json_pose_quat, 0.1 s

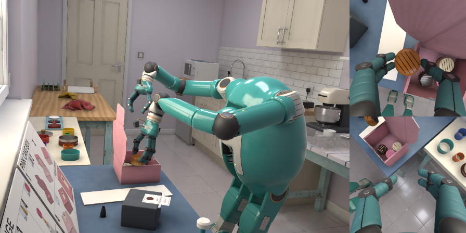R 500 -271 238, 35 42 -84, 77 -64 0, 44, tips 0 -31 146, 12 30 147, -12 30 147. L 569 80 123, 34 9 -94, 24 -97 0, 52, tips 0 35 145, 12 -34 146, -12 -34 146. Base. Camera 894 1283 560, -35 -91 -21, -94 34 9
{"right": {"position": [0.500, -0.271, 0.238], "rotation": [0.122, -0.868, -0.407, -0.258], "gripper": 0.044, "thumb": [0.000, -0.031, 0.146], "index": [0.012, 0.030, 0.147], "middle": [-0.012, 0.030, 0.147]}, "left": {"position": [0.569, 0.080, 0.123], "rotation": [0.023, -0.976, -0.120, -0.178], "gripper": 0.052, "thumb": [0.000, 0.035, 0.145], "index": [0.012, -0.034, 0.146], "middle": [-0.012, -0.034, 0.146]}, "base": [0.000, 0.000, 0.000]}

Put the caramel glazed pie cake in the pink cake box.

{"left": {"position": [0.566, 0.058, 0.125], "rotation": [0.039, -0.964, -0.196, -0.176], "gripper": 0.037, "thumb": [0.000, 0.033, 0.145], "index": [0.012, -0.032, 0.146], "middle": [-0.012, -0.033, 0.146]}}
